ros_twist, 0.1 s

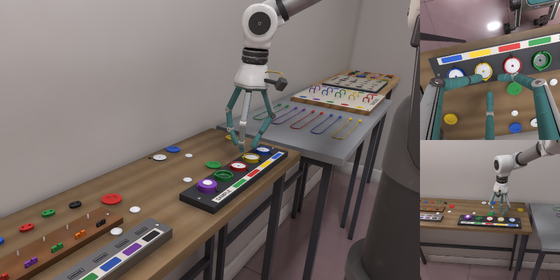R 400 -400 56, 3 0 -100, 65 76 2, 35, tips 0 -24 200, 20 12 200, -21 12 199. Base. Camera 21 338 374, 51 -78 -35, -82 -56 6

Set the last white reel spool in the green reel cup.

twist: {linear: {x: 0.204, y: 0.117, z: -0.002}, angular: {x: -0.14, y: -0.24, z: 1.30}}
gripper: {position: 0.034}
thumb: {thumb_x: 0.000, thumb_y: 0.000, thumb_z: 0.000}
index: {index_x: 0.000, index_y: 0.000, index_z: 0.000}
middle: {middle_x: 0.000, middle_y: 0.000, middle_z: 0.000}
cmd_vel: {linear: {x: 0.000, y: 0.000}, angular: {z: 0.00}}
